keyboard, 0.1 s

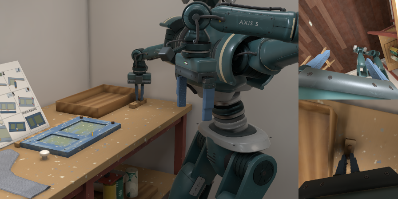R -42 546 2072, 0 100 -1, 100 0 -7, 12. L 105 279 969, 0 100 0, -39 0 92, 110. Base. Camera 583, 0 26 97, 100 -1 0

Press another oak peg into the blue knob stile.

R> a4 r15 s9 x12
